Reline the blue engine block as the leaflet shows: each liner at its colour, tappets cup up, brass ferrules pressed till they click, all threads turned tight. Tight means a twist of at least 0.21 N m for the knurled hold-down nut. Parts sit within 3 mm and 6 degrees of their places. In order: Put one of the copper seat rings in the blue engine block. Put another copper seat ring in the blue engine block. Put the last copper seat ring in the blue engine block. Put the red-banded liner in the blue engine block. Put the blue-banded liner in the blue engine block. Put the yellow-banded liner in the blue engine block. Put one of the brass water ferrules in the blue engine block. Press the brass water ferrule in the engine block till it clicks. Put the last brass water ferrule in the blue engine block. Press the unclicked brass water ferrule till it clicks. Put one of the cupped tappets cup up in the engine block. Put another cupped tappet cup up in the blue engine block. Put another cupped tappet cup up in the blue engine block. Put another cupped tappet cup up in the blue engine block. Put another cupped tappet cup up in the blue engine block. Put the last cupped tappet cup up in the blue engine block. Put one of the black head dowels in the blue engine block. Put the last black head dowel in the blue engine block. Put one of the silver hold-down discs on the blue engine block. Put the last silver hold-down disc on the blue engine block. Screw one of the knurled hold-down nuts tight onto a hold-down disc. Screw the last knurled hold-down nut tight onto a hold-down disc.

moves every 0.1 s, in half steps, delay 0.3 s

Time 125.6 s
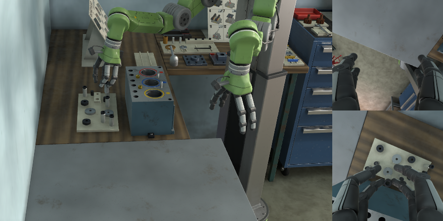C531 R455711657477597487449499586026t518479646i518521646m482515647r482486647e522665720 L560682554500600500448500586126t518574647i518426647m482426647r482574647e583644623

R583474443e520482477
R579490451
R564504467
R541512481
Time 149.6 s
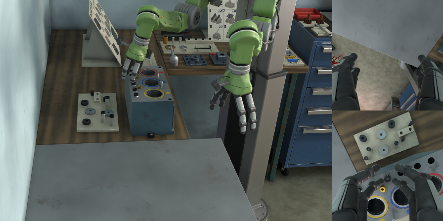C531 R477707664476597505521500598028t518478647i518522646m482518648r482483648e532665724 L560682554500600500448500586126t518574647i518426647m482426647r482574647e583644623

R427552541498498501500r500499500
R433572542
R442580539500496503500
R455580536
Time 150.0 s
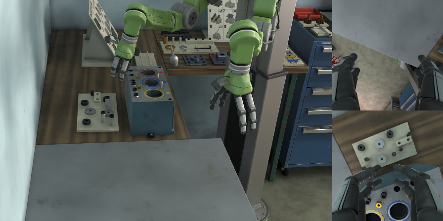C531 R463713670476597505520500598026t518479647i518521646m482521647r482479647e528667724 L560682554500600500448500586126t518574647i518426647m482426647r482574647e583644623

R468572530498498501500
R480558523
R488540513
R497520508
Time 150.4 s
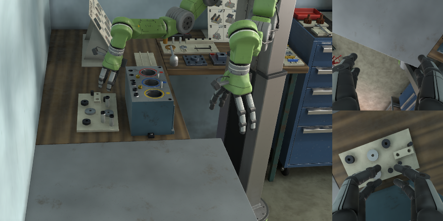C531 R452729677476597505519500598026t518479647i518521646m482521646r482479647e525672726 L560682554500600500448500586126t518574647i518426647m482426647r482574647e583644623

hold
hold
hold
hold
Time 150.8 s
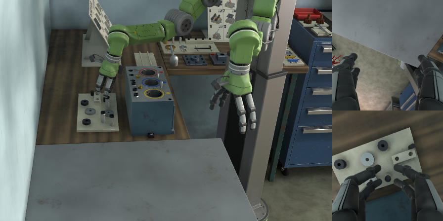C531 R451735679476597504518500598026t518479647i518521646m482521646r482479647e525674726 L560682554500600500448500586126t518574647i518426647m482426647r482574647e583644623

R498508501500498500500
R498516501
R498520501
R500522503
R501518502
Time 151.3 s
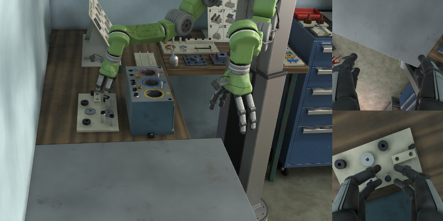C531 R451736679476597504518500598026t518479647i518521646m482521646r482479647e525674726 L560682554500600500448500586126t518574647i518426647m482426647r482574647e583644623

R503514503
hold
hold
hold
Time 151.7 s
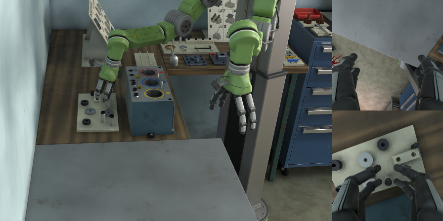C531 R450740679476597504518500598026t518479647i518521646m482521646r482479647e524675726 L560682554500600500448500586126t518574647i518426647m482426647r482574647e583644623

Rm500492500r500509499
hold
Rm500492500r500509499
Rm500491498r500509498
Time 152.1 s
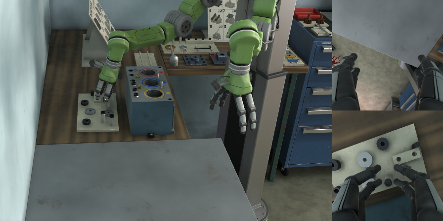C531 R450741679476597504518500598026t518479647i518521646m482520646r482480647e525675726 L560682554500600500448500586126t518574647i518426647m482426647r482574647e583644623

Rm500490498r500509498
Rr500509498
hold
Rr500509497
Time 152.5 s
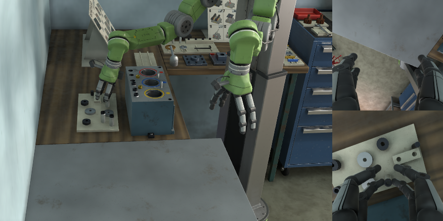C531 R450740679476597504518500598026t518479647i518521646m482516647r482486647e525675726 L560682554500600500448500586126t518574647i518426647m482426647r482574647e583644623

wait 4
R500502500
hold
hold
hold
R500486503500498500500
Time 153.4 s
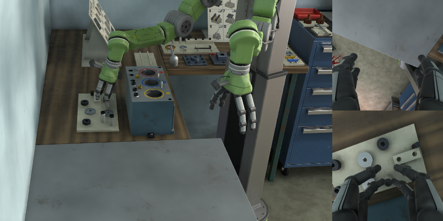C531 R450740678476597504517500598026t518479647i518521646m482515648r482486647e524675726 L560682554500600500448500586126t518574647i518426647m482426647r482574647e583644623

R501466502500492500500
R503440497498480501500
R509422495500470500500
R515410490500464500500
R521410485500460500500
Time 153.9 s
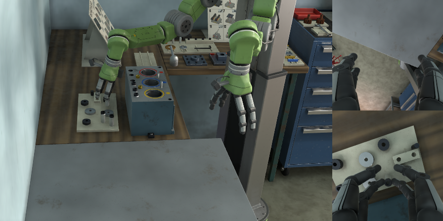C531 R450736678476597503513500599026t518479647i518521646m482516648r482486647e525674727 L559682554500600500448500586126t518574647i518426647m482426647r482574647e583644623

R527414482500460500500
R534418481502460499500
R547426481502460499500
R560438481502460499500
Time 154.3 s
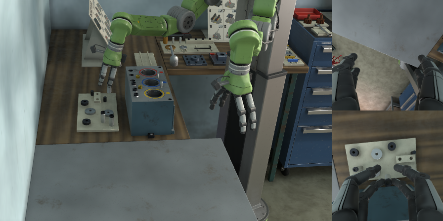C531 R454718675475597496486500599026t518479647i518521646m482516648r482486647e527669728 L560682554500600500448500586126t518574647i518426647m482426647r482574647e583644623

R574458485500460500500
R579478488500462500500
R566498494500470497500
R546510498500478497500
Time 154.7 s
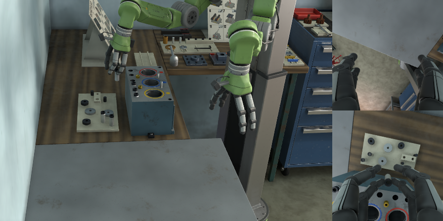C531 R464704671477597490459499591026t518479647i518521646m482516648r482486647e533665731 L560682554500600500448500586126t518574647i518426647m482426647r482574647e583644623

R521510500
R507504502500496500500
hold
hold
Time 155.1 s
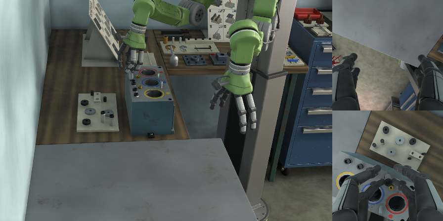C531 R477704669479597486441499581026t518479647i518521646m482516648r482486647e537666735 L560682554500600500448500586126t518574647i518426647m482426647r482574647e583644623

hold
hold
hold
R503498503
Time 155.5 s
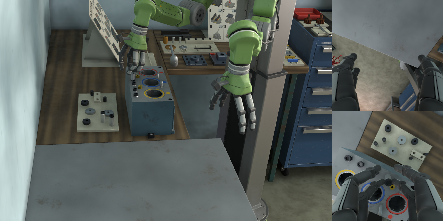C531 R477704669479597486441499581026t518479647i518521646m482516648r482486647e538666735 L560682554500600500448500586126t518574647i518426647m482426647r482574647e583644623

hold
hold
hold
R501502504
R500504506
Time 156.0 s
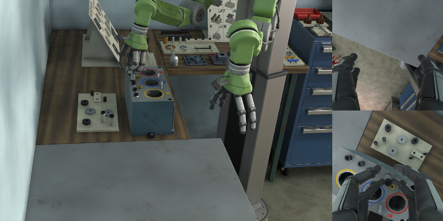C531 R477704669479597486441500581026t518479647i518521646m482516648r482486647e538666735 L560682554500600500448500586126t518574647i518426647m482426647r482574647e583644623

R500506506
R501508504
R503510503
R501508502
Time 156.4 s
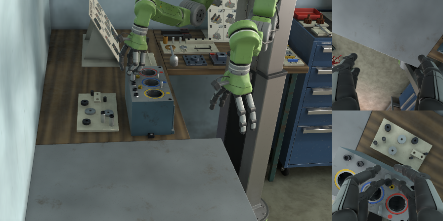C531 R477705670479597486441500581026t518479647i518521646m482516648r482486647e538666735 L560682554500600500448500586126t518574647i518426647m482426647r482574647e583644623

R500504503
hold
hold
hold
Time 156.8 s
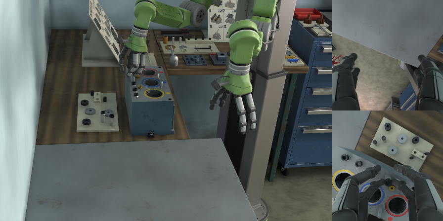C531 R477707670479597486441499581026t518479647i518521646m482516648r482486647e538667735 L560682554500600500448500586126t518574647i518426647m482426647r482574647e583644623

R501506502
R501514502
R501520502
R501522502
R501518502
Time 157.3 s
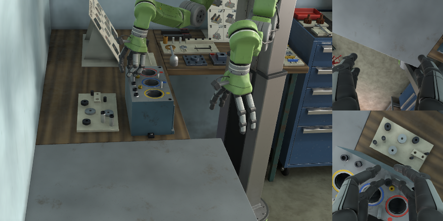C531 R477708670480597486441499581026t518479647i518521646m482516648r482486647e538668735 L560682554500600500448500586126t518574647i518426647m482426647r482574647e583644623

R500512503
hold
R503500503
hold
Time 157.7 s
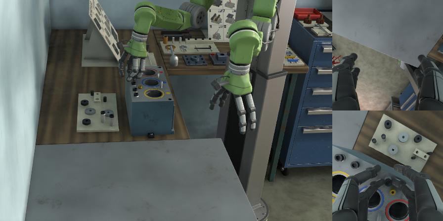C531 R477712669480597486441499581026t518479647i518521646m482516648r482486647e539669736 L560682554500600500448500586126t518574647i518426647m482426647r482574647e583644623

hold
Rm500493498r500507498
R500500503500498500500m500498499r500502499
Ri500501500m500501500r500499500
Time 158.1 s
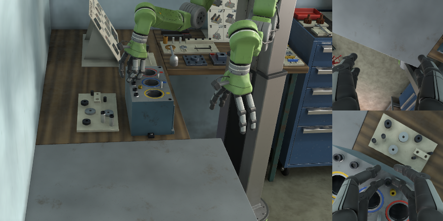C531 R477712669479597486441499581026t518479647i518521646m482515648r482486647e539669736 L560682554500600500448500586126t518574647i518426647m482426647r482574647e583644623

R500498503t500498500i500502500m500502500r500499500
R501486502t500497500i500503500m500502500r500498500
R498474501499502498500t500499500i500501500
R486466496499508498500t500502500i500499500m500501500
